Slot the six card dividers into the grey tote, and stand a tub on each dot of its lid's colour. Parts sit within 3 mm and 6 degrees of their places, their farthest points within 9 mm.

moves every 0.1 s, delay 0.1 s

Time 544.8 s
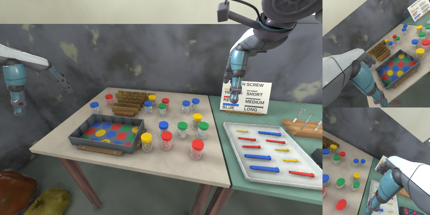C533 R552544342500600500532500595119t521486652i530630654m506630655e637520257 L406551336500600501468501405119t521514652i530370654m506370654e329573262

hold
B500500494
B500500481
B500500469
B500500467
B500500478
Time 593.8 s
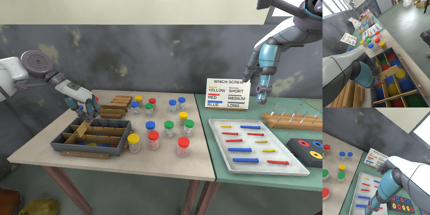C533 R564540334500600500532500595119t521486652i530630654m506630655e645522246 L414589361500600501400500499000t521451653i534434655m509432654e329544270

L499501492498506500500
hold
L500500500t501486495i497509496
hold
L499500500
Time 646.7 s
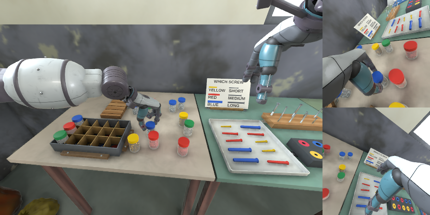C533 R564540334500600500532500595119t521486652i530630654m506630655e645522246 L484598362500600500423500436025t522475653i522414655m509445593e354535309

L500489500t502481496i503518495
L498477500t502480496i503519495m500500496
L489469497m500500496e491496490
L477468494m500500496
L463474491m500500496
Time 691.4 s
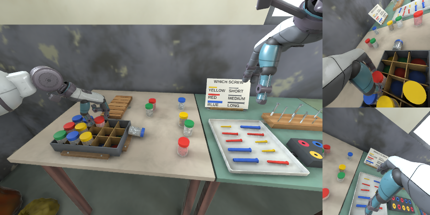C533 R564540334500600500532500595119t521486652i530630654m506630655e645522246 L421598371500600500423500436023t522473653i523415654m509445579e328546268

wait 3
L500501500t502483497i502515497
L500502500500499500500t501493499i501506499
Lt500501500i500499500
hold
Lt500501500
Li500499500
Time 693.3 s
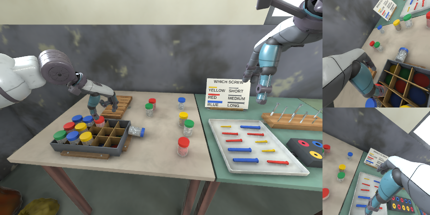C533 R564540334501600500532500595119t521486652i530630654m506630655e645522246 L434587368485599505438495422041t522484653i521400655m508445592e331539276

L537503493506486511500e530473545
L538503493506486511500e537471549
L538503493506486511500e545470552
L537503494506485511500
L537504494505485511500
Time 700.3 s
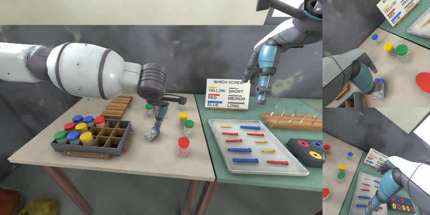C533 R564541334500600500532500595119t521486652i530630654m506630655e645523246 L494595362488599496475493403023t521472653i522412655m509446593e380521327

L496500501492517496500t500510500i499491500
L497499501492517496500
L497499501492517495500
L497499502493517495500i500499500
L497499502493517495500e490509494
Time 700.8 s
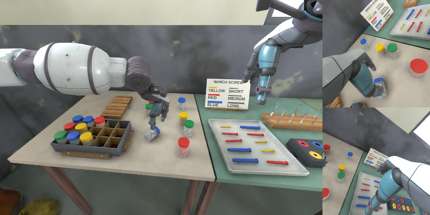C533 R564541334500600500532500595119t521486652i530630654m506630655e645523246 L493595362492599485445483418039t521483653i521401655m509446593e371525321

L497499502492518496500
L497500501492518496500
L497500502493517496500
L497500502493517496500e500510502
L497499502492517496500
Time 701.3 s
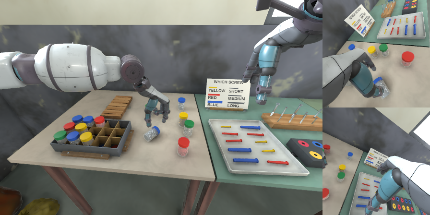C533 R564541334500600500532500595119t521486652i530630654m506630655e645523246 L491594362492597475421479443040t521484653i521401655m508446593e368528319

L498500502492517496500
L498500501492517497500
L498500501493517497500
L498500501493518496500e511513509
L498500501492518496500
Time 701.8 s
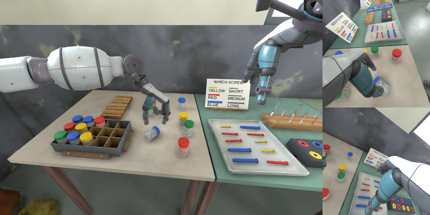C533 R564541334501600500532500595119t521486652i530630654m506630655e645523246 L490594362489593466406479474040t521484653i521401655m508446593e371533322

L497500502492517497500
L498499502492517497500
L499500501493517497500
L499500500493517497500
L498500501493517497500
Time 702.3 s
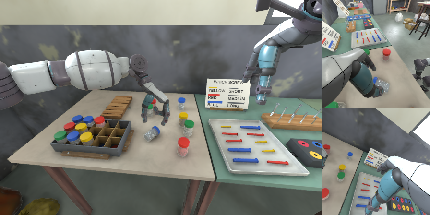C533 R564541334501600500532500595119t521486652i530630654m506630655e645523246 L488594362483589458402484508040t521484653i521401655m508446593e378538328

L498500501492518497500
L498500501492518497500
L499500501492517497500e523510511
L499500501493517497500
L499500500493516497500e525499511
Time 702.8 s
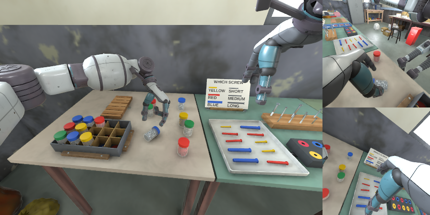C533 R564541334501600500532500595119t521486652i530630654m506630655e645523246 L487593362474584453409494540040t521484653i521401655m508446593e389542334

L499499500495513498500
L500500500497509499500
hold
hold
hold
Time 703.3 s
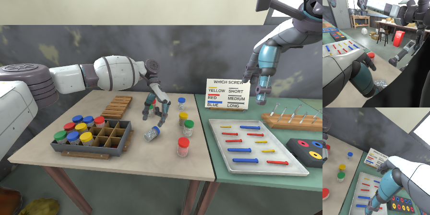C533 R564541334500600500532500595119t521486652i530630654m506630655e645523246 L486593363469582452417500556040t521484653i521401655m508446593e398542337

L502513500500504500500t500496500i500503500
L504527500500509500500t500494500i500505500
L505534499500511501500i500505500e523501508
L505532499500511500500t500496500i500505500e522496507
L503524499500507500500t500496500i501505500e514501504
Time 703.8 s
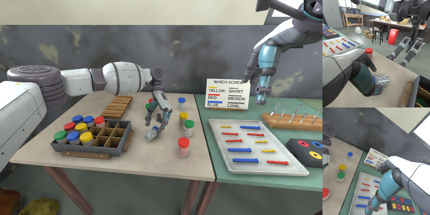C533 R564541334501600500532500595119t521486652i530630654m506630655e645523245 L488604362463582456424500565033t521479653i521405655m509446593e403544339

L501517500i501505500
L500508500t500496500i500505500
Lt500496500i500505500
Lt500496500i500505500
Lt500501500i500501500
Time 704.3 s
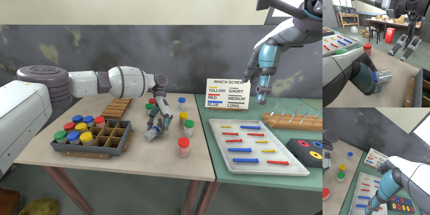C533 R564541334501600500532500595119t521486652i530630654m506630655e645523246 L488610362461582458427500568024t521474653i522412655m509446593e408545340

Lt501494499i501507499m500500499
Lt501486497i502513497m500501496
Lt502480496i503518496
Lm500500496
Lt502480496i503519495m500500496
L500499500t502481496i502519495m500500496
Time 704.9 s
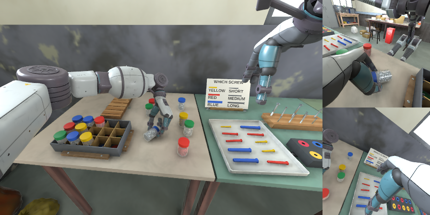C533 R564541334500600500532500595119t521486652i530630654m506630655e645523246 L488610362461582458427500568021t521472653i523414655m509446588e407545340

L499496500501499499500m500500496
L499493500503498497500
L498489500506495495500m500500496
L497488499509492493500
L497488498511490491500m500500497
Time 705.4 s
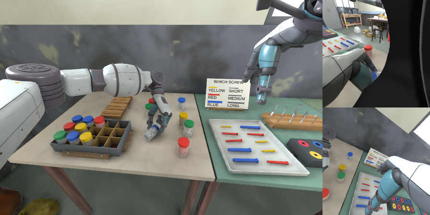C533 R564541334500600500532500595119t521486652i530630654m506630655e645523246 L488607362467586461424500565021t521472653i522414655m509446582e403543339

L497489498512489490500m500499498
L497490498513489490500
L497492498514489491500m500498498
L497493497514489492500
L498493497514489492500
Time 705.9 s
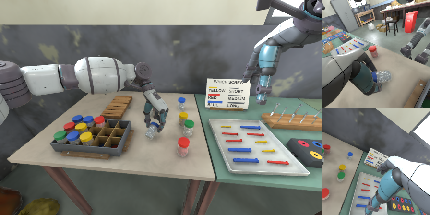C533 R564541334500600500532500595119t521486652i530630654m506630655e645523246 L488603362488597479413499549022t521472653i522414655m509444579e383539330

L498493497514489492500
L498494496515489493500e467500477
L498495496515489494500
L499496496515489495500
L499497497515489495500
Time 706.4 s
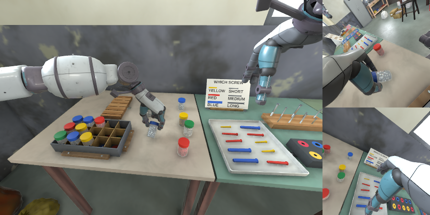C533 R564541334500600500532500595119t521486652i530630654m506630655e645523246 L487600362501600505405499530023t521472653i522414655m509444578e366537319

L499497497516490496500
L499498496516490497500
L500498496516489497500
L500500495516489497500e486503486
Re500502501 L500501496516490498500e490506490
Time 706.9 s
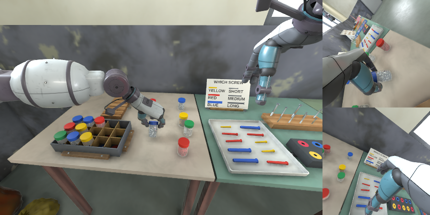C533 R564541334500600500532500595119t521486652i530630654m506630655e645523246 L487599361503594534401500510023t521472653i522414655m509444578e355535310

Re500501500 L500503496516490500500e494507494
L501503497516490500500
L502504496516490501500
L502505497516489501500
L502507497516489502500e513506512
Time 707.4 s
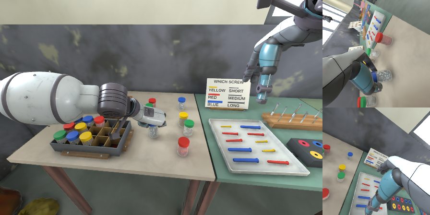C533 R564540334500600500532500595119t521486652i530630654m506630655e645522246 L487599360495580559400500491023t521472653i522414655m509444578e353538307

L502507498516490503500e515504515
L502505497510494502500e512504511
L501504496504497501500e506502506
L500503497e502499503
L500503497e501495502
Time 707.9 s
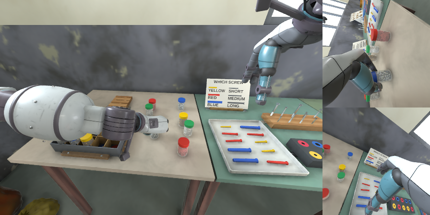C533 R564541334500600500532500595119t521486652i530630654m506630655e645523246 L488602359485568572402500479023t521472653i522414655m509444578e358541312

L500503497
hold
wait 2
L500500500500500500500
hold
hold
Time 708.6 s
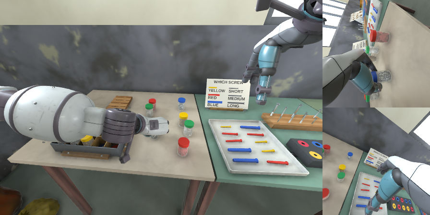C533 R564541334500600500532500595119t521486652i530630654m506630655e645523246 L488602358485568572402500479023t521472653i522414655m509444578e358540313

Lt504481496
L500500500500500500500
hold
L500500500
hold
Lt502486497i502513497
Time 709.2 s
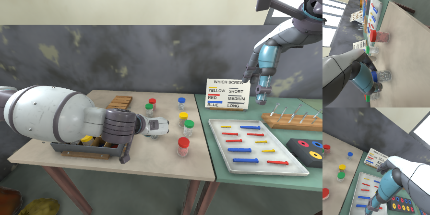C533 R564541334500600500532500595119t521486652i530630654m506630655e645523246 L488602358485568572402500479023t521472653i522414655m509444578e358540313

L500501501t500496499i500504499
L500502501499499500500t500501500i500499500
L500502501
Lt501501500
Li500499500
Lt500503500i499497500
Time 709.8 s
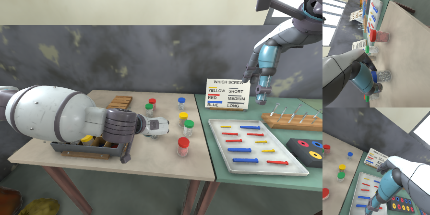C533 R564541334500600500532500595119t521486652i530630654m506630655e645523246 L488603359484568571402500478026t521474653i522412655m509444578e359540313

Lt500507500i499492500m500501505
L500497500t500510500i499490500m500501507
L500488500t500506500m500500507
L500477500499500500500m500500507
L500469501496498498500m500500507
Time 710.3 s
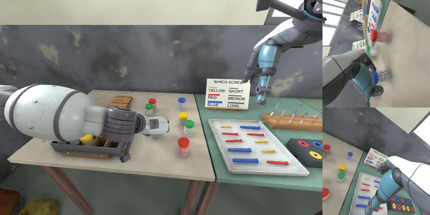C533 R564541334500600500532500595119t521486652i530630654m506630655e645522246 L488601359484568572402500478039t521483653i521402655m509445585e359539313

L500468501493496497500m500501506
L500477502489493495500e500489499
L501489503487492494500
L501497504486491493500
L500499504486491493500
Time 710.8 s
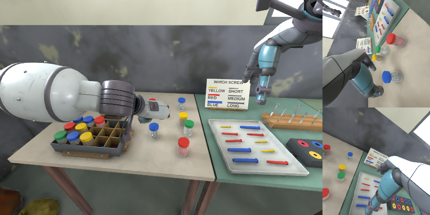C533 R564541334500600500532500595119t521486652i530630654m506630655e645523246 L488589359484579559405503470039t521483653i521401655m509446592e358532312

L499500503486491493500
L499501502486492493500
L499501503486492493500
L499501504485491493500
L499501504485491493500
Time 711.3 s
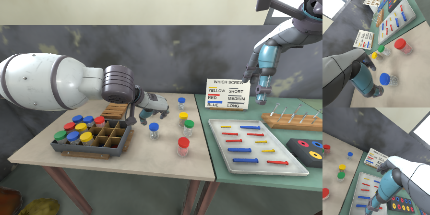C533 R564541334500600500532500595119t521486652i530630654m506630655e645523246 L488589359488593534411505454039t521483653i521401655m509446593e358531312

L499502503486491493500e499503499
L499502503486491493500
L499502503487492494500
L499501503489494495500
L499501502492495496500
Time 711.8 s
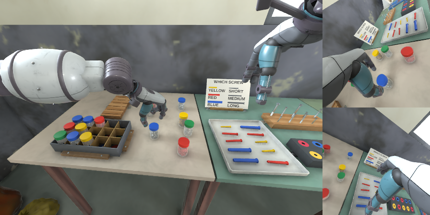C533 R564541334500600500532500595119t521486652i530630654m506630655e645522246 L488590360497600507420502439039t521483653i521401655m509446593e357531311

hold
hold
L500502499500500500500i500501500
Re500500500 L500513499t500496500i500504500e500507501
L500524498t500495500i500505500e500511501
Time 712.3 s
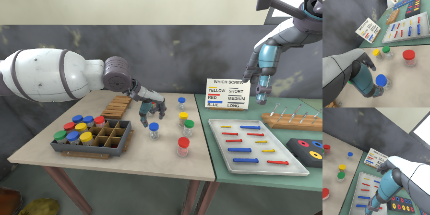C533 R564541334500600500532500595119t521486652i530630654m506630655e645522246 L488591360500600500423500436039t521483653i521401655m509446593e357532311

L500522498t500495500i500505500
L500512500t500496500i501505500
Lt500496500i501506500
Li501505500
Lt500496500i500505500
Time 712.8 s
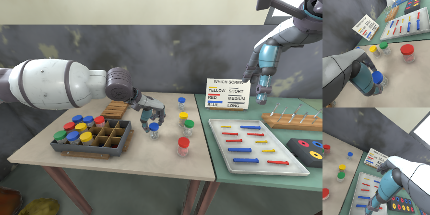C533 R564540334500600500532500595119t521486652i530630654m506630655e645522246 L488599359500600500423500436029t521477653i522409655m509446593e357535311

L500500500t500496500i500505500
Lt500496500i500505500
Li501504499
Lt501490498i502511497m500500497
L500499500t502483496i503517495m500501496
L500489500t501481496i502518496
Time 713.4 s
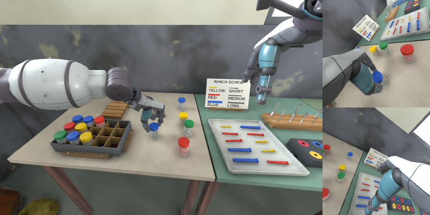C533 R564541334500600500532500595119t521486652i530630654m506630655e645522246 L488599359500600500423500436023t521474653i523414655m509446592e357535311

L498478500t501481496i502518496m500500496
L489470500m500500496
L478469499t502481496m500500496
L463475498m500500496e474502472
L452483498e468510464
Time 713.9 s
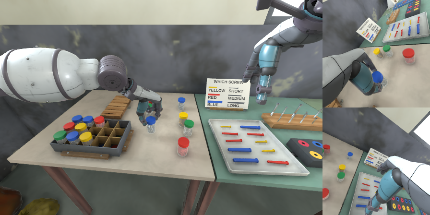C533 R564541334500600500532500595119t521486652i530630654m506630655e644522245 L483588359500600500423500436022t521473653i522415655m509446585e353532307

L448488498m500500496
L448489497
L448490497
L448491497m500498498
L447492498
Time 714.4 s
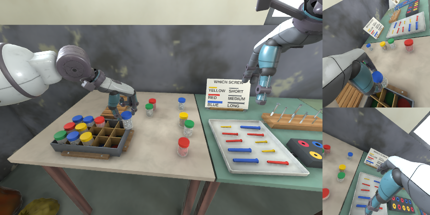C533 R564541334500600500532500595119t521486652i530630654m506630655e645522245 L456581358501600500423501436022t521473653i522415655m509446580e336537285

L447493498
L447494498
L449495498
L458497498
L469499499
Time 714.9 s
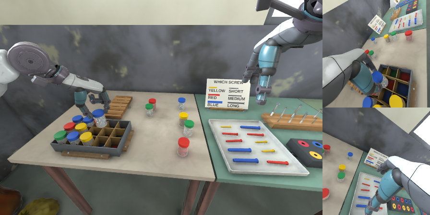C533 R564541334500600500532500595119t521486652i530630654m506630655e645522246 L429578356501600500423501436023t521473653i522415655m509444579e326545264

L484499500e497501491
Le498497498
hold
hold
L500509501
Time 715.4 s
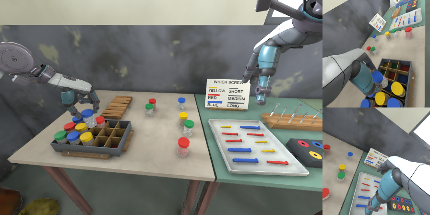C533 R564541334500600500532500595119t521486652i530630654m506630655e645522246 L420578356500600500423500436023t521473653i522415655m509444579e325547259

L500521501
L500530501
L500533500
L500532499
L500528499
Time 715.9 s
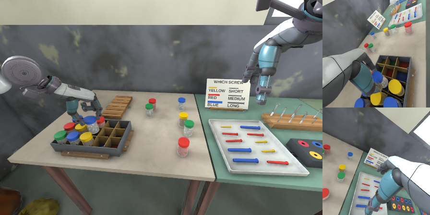C533 R564541334500600500532500595119t521486652i530630654m506630655e645522245 L420589356500600500423500436023t521473653i522415655m509444579e324548257

L500518500
L500510500
L500505500
L500503500
hold
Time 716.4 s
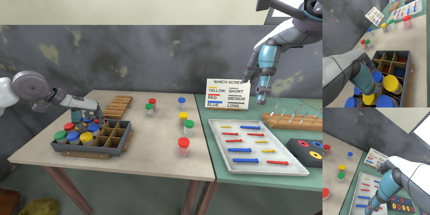C533 R564541334500600500532500595119t521486652i530630654m506630655e645522246 L420598356500600500423500436023t521473653i522415655m509444579e324548256

hold
L500500500
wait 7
Lt502482496i503517496
L500501500t501491499i501508499
L500502500500499500500t500501500i499500500
Li499500500
Lt500501500i500499500
hold
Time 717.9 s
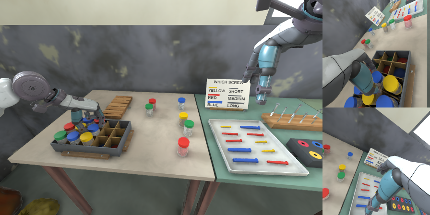C533 R564541334500600500532500595119t521486652i530630654m506630655e645522246 L420598357500600500424500435026t521475653i522413655m509444579e324549256

Lt500501500i500499500
Lt500505500i499494500m500500501
L500498500t501509500i499489499m500501507
L501488500m500500507
L504477502t500504500i500495500m500500507
L515473509m500500507
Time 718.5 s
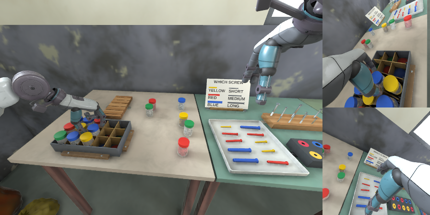C533 R564541334500600500532500595119t521486652i530630654m506630655e645522246 L420597356500600500424500435038t522482653i521403654m509445584e324549256

L529477517m500501506
L541487525m500501504
L547496529m500500502
L549501529
L549502528
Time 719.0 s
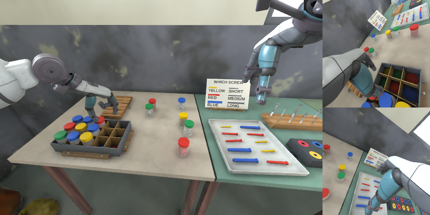C533 R564541334501600500532500595119t521486652i530630654m506630655e645522246 L436587366500600499424499435039t521483653i521401655m509446592e331541275

L549502528e529486548
L549503529e532488546
L549504529e534489544
L549502529e537488542
L549502529e538492540
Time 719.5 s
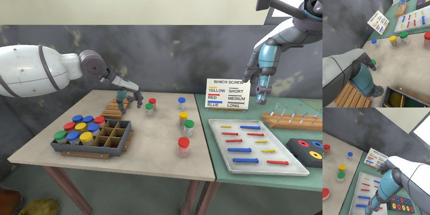C533 R564541334501600500532500595119t521486652i530630654m506630655e645522246 L462588381500600499424499435040t521483653i521401655m509445593e348533301

L549503529
R500500500 L549503529501501499500
L549503529
L548503529501500500500
L549502529e547498530
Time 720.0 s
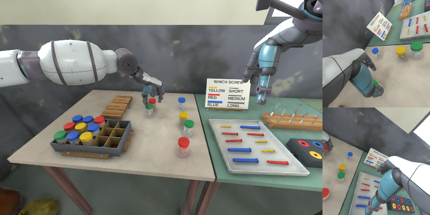C533 R564541334501600500532500595119t521486652i530630654m506630655e645522246 L488589397500600499423499436040t521483653i521401655m509445593e370528322

L549502529e549501527
L548503529e550502525
L548503530
L547503529
L540502524
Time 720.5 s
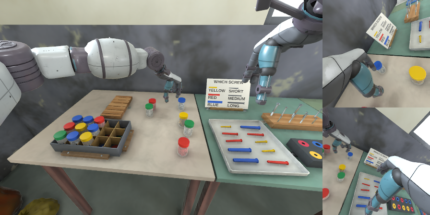C533 R564541334501600500532500595119t521486652i530630654m506630655e645522246 L514590412500600499423499436040t521483653i521401655m509445593e397527336

L529501517
L514500510
hold
hold
hold
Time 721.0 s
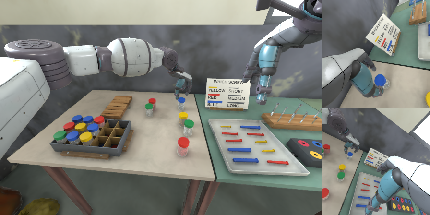C533 R564541334500600500532500595119t521486652i530630654m506630655e645522246 L527590420500600499423499436040t521483653i521401655m509445593e412528341

L500513502t500498500i500502500
L500524503t500495500i500505500
L500524502i500505500e501515502
L499512501t500496500i500505500e499510501
L499504500t500496500i500506500e499503500
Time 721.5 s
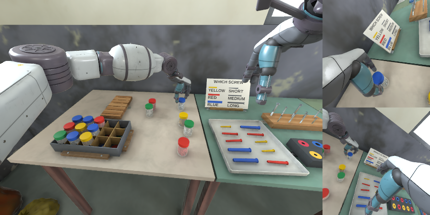C533 R564541334500600500532500595119t521486652i530630654m506630655e645522245 L527598420500600500423500436034t521480653i521405655m509445593e412532341

Lt500496500
Lt501496500i501506500
Lt501496500i501506500
Lt500496500i501506500
Li500504499
